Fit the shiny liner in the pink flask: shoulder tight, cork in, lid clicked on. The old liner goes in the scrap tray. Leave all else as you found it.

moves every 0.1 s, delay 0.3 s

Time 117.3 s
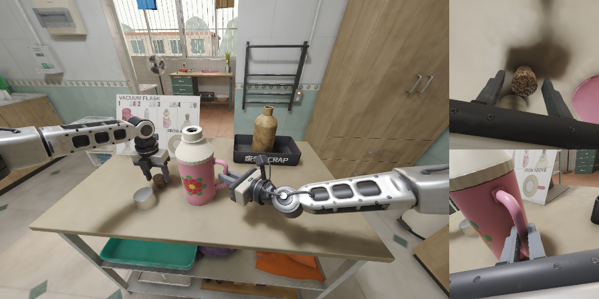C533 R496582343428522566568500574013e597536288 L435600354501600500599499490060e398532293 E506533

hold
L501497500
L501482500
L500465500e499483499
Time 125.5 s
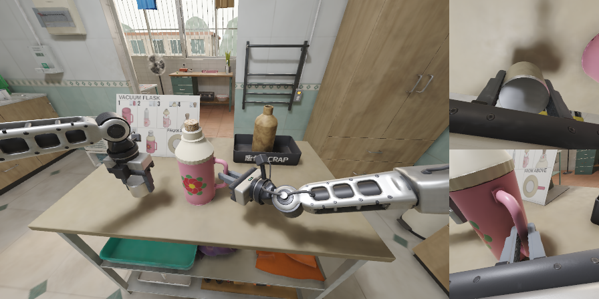C533 R496582344428521566568500574013e597536288 L432587333501600501600500490059e384525279 E506533

L506448502
L508448502e512479507
L512450503e515476508
L517453504
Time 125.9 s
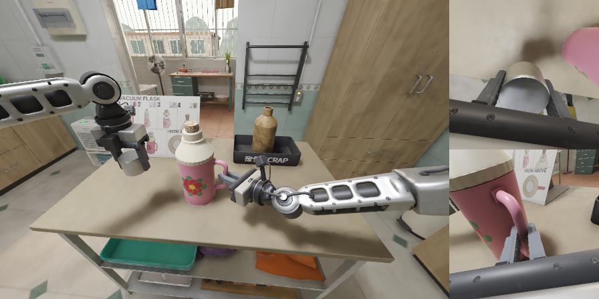C533 R496583344428521566568500574013e597537288 L435565334501600501600499490059e386518280 E506533

L525458506
L534465509
L542475511
L547485512e539483519
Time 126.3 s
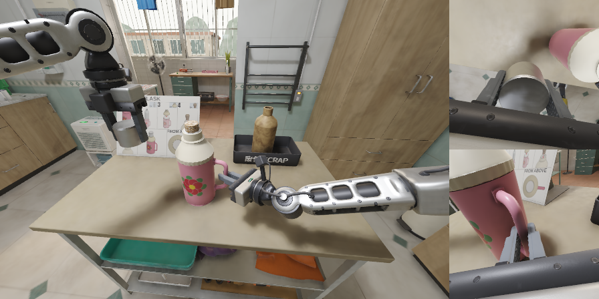C533 R496583344428521566568500574013e597537288 L440543335501600500600499490059e393508284 E506533

L549494512500500500500e540487517
L547499512e540492516
L540501510
L530501507
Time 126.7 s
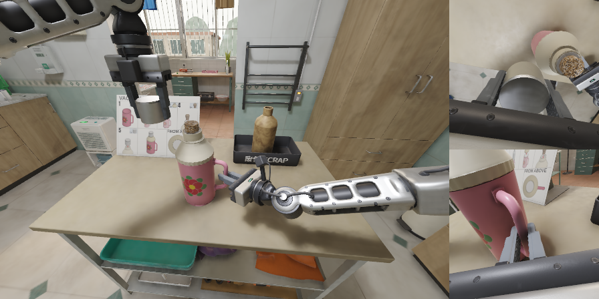C533 R496583344428521566568500574013e597537288 L455532339500600500600500490059e408500292 E506533

L516501504
hold
hold
hold
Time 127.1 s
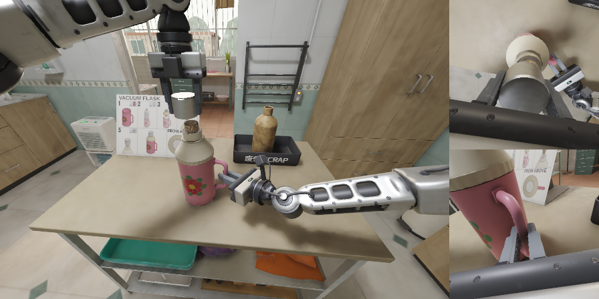C533 R496582343428521566568500574013e597537288 L475531344500600500600500490059e424497298 E506533

L499511500
L499522500
L499524500
L500519500
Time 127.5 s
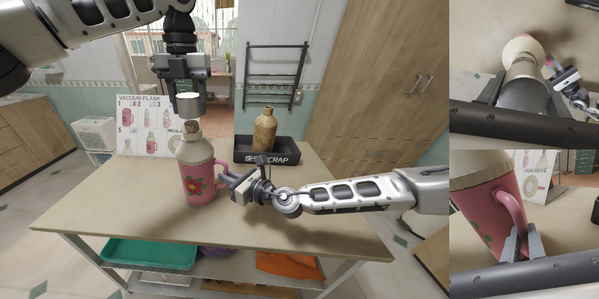C533 R496582344428521566568500574013e597537288 L476531344500600500600500490059e425497299 E506533

L500516500e496504501
L500513500e497502500
L500512500
L500512500
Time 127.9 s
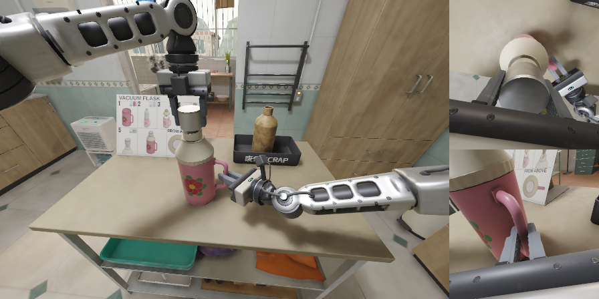C533 R496582344428521566568500574013e597537288 L476540344500600500600500490059e422502300 E506533

L500512500
L500511500
L500510500
hold
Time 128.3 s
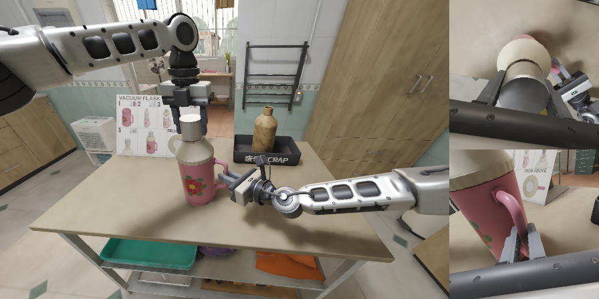C533 R496582344428521566568500574013e597537288 L476545345500600500600500490059e420504300 E506533

L500503500
L500498500
L500497500
hold
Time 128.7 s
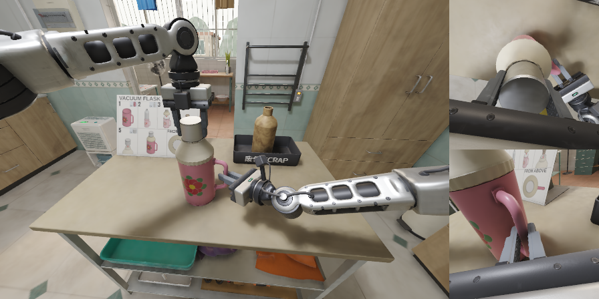C533 R496582344428521566568500573013e597537288 L476547345500600501600500490059e420504301 E506533

hold
R500499500501500500527 L500496500500500500526
hold
hold
R500501500
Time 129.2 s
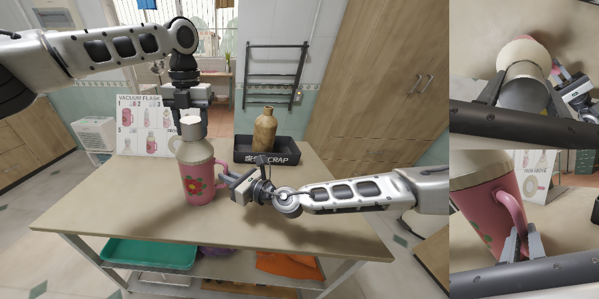C533 R496582343428521566568500574013e597537288 L476546345500600500600500490060e420504300 E506533

R507499494 L500494500
R518495483 L500479499
R529491473 L498466498e506484495
R535490467 L495459496e505480492
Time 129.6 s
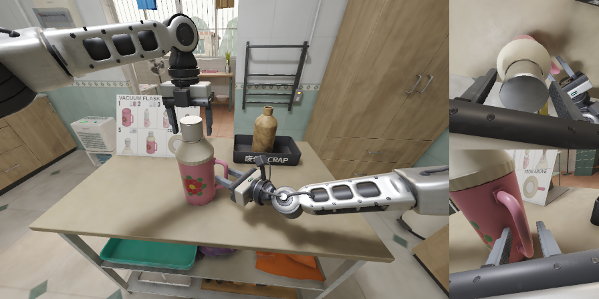C533 R496582344428521566568500574040e597537288 L476545345500600501600500490085e420504300 E506533

R533490469 L487461490e497482489
R527492474 L476469484e484482483
R517495483 L472479482e478486482
R506498492 L476485484e480491484
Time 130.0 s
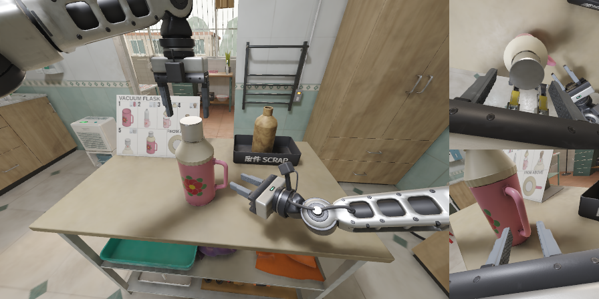C533 R508579333428521566568500573040e609535278 L475533344500600501600500490085e422498298 E506533

R501500499 L484492490e487494489
L493497496
L499499499
hold
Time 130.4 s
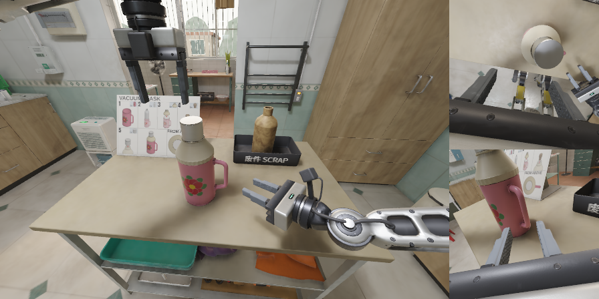C533 R516577325428521566568500574040e617533268 L464521336501600501600499490085e414492291 E506533

hold
hold
hold
R500501500
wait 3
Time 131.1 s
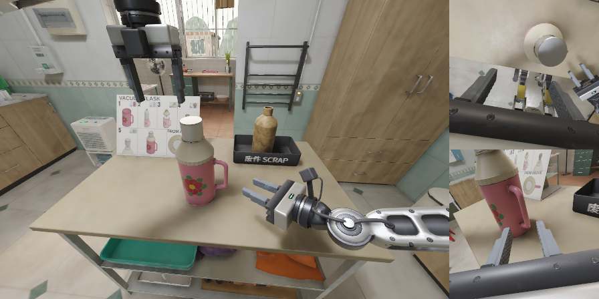C533 R516577325428521566568500574040e617533268 L463521335500600500600500490085e413491290 E506533

hold
hold
hold
hold
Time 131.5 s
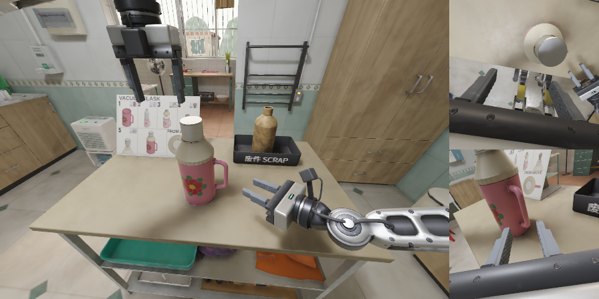C533 R516577325428521566568500574040e617533268 L463521335500600500600500490085e413491290 E506533

hold
hold
hold
hold
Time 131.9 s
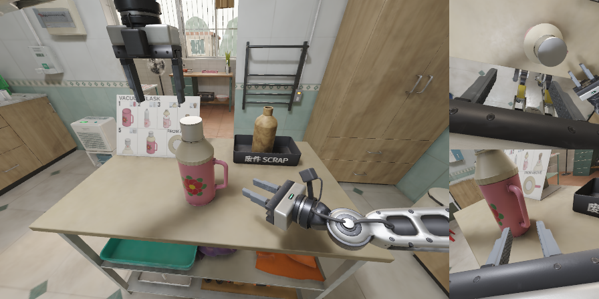C533 R516577325428521566568500574040e617533268 L463521335500600500600500490085e413491290 E506533

done
